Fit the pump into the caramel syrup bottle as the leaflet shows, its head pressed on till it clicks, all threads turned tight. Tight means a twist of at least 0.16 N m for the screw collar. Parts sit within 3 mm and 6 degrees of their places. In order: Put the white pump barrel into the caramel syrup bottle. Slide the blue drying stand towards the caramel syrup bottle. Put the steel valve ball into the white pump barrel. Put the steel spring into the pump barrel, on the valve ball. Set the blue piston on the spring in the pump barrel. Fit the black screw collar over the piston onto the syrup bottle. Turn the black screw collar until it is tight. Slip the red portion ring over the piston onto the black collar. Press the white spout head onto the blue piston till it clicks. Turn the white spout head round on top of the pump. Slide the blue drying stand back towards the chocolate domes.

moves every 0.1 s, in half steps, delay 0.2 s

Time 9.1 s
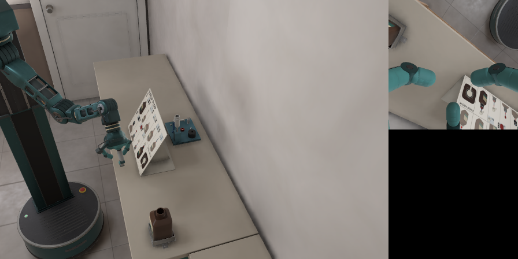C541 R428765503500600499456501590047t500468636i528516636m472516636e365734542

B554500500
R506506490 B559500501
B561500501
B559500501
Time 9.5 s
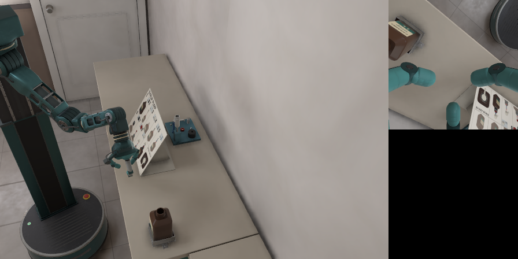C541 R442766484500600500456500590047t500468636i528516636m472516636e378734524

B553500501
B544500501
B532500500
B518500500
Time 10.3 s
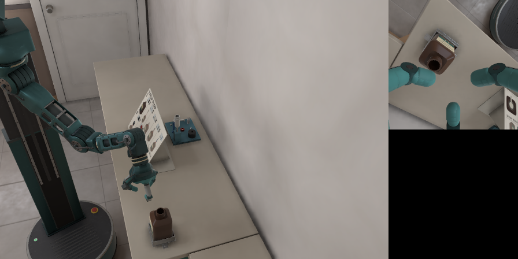C541 R459766463500600500455500590047t500468636i528516636m472516636e395734502

R506504496 B507500536
B509500544
R504502500 B510500552
B511501559
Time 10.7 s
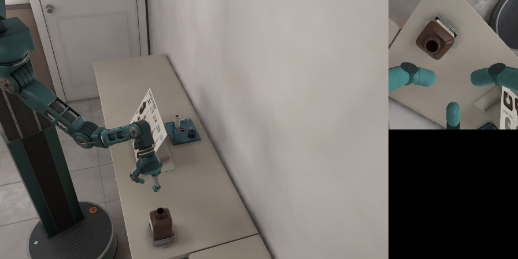C541 R470766478500600500445500584047t500468636i528516636m472516636e401734508

B512501565
R499498504 B514501570
B515501574
B515501579
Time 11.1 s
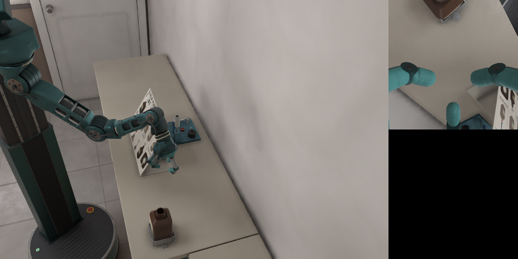C541 R482765502500600500432500573047t500468636i528516636m472516636e410734520

B516501581
B516501582
B516501582
B515501582
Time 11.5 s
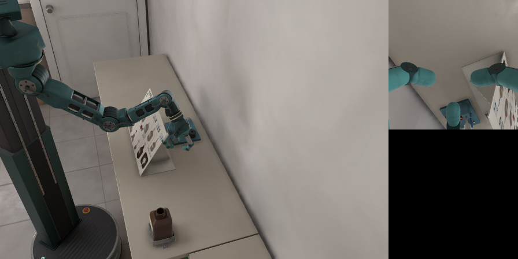C541 R493766541500600500414500552047t500468636i528516636m472516636e418734537

B515501580
B515501577
B515501572
B513501567
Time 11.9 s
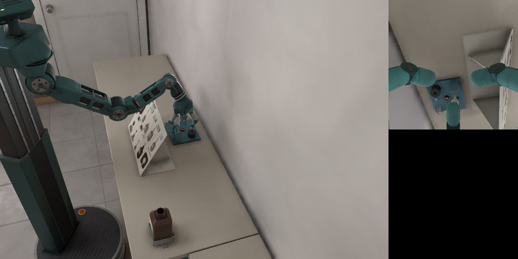C541 R494766573500600500406500533047t500468636i528516636m472516636e421734556

B512501561
B510501555
B509501546
R499500498 B507501538
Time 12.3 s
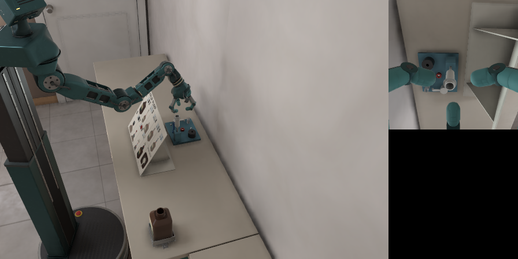C541 R489766604500600500401500513047t500468636i528516636m472516636e421734571

R501500497 B506501529
B504501521
R501498497 B502500511
R500498496
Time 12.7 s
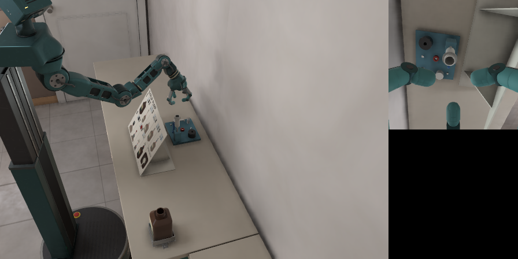C541 R485766614500600500400500505047t500468636i528516636m472516636e420734578

hold
R499500498
hold
hold
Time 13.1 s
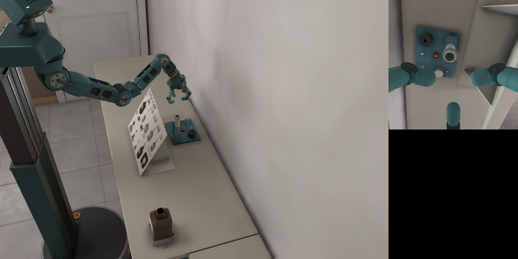C541 R485766615500600500400500504047t500468636i528516636m472516636e420734578

hold
R500508500e500508500
R499520498e500520500
R499536498e500534500
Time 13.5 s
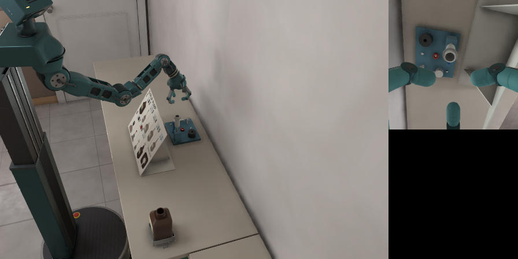C541 R485767615500600500400500505047t500468636i528516636m472516636e420735578

R500546500e499542498
R500550500e497544499
R501544502e500542500
R500542500e500542500
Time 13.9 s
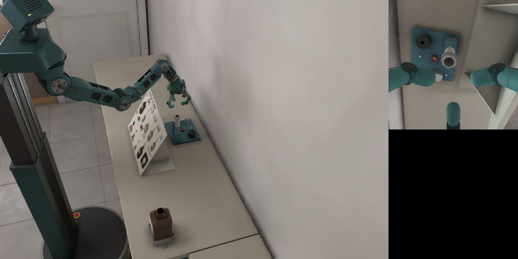C541 R485776615500600500400500505047t500468636i528516636m472516636e419743578

R500540500e500540500
R500536500e500538500
R500538500e500540500
R500538500e500542500
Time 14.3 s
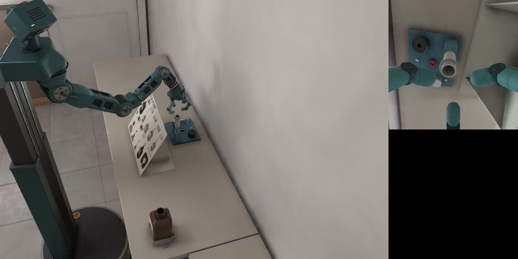C541 R485785615500600500400500505047t500468636i528516636m472516636e419752578

R500538500e501540502
R500528500e504536503
R500514500e503522501
hold
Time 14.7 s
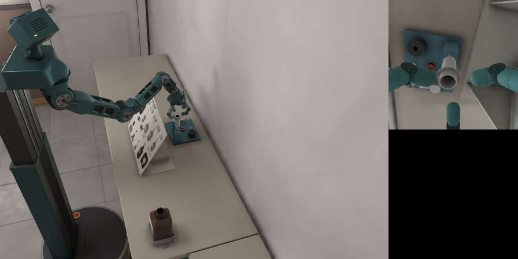C541 R485793615500600500400500505047t500468636i528516636m472516636e420760578

hold
hold
hold
R502520508
R502536517
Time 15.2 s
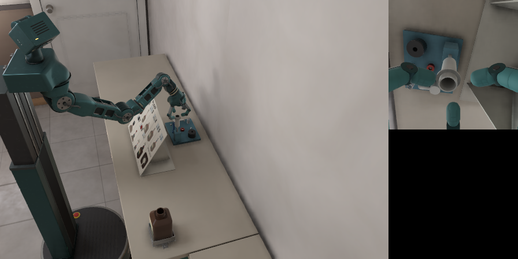C541 R485792615500600500400500504047t500468636i528516636m472516636e420761578

R500546513
R500548504
R500538500
R502522499
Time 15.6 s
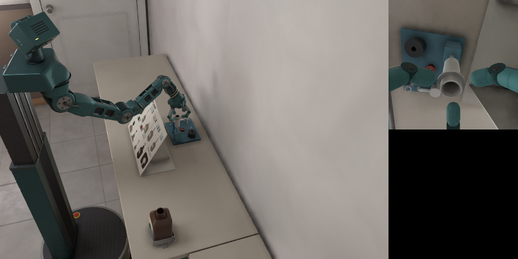C541 R485802617500600500400500504047t500468636i528516636m472516636e418763578

hold
hold
R500500500
Rt500505500i496497500m504497500
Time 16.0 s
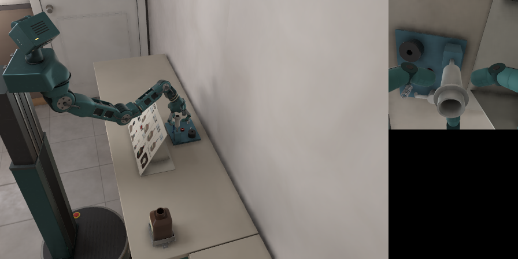C541 R485804617500600500400500504047t500468636i528516636m472516636e418763578

hold
Ri496497500m504497500
Rt500505500i496497500m504497500
Ri496497500m504497500
Rt500504500i496497500m504497500
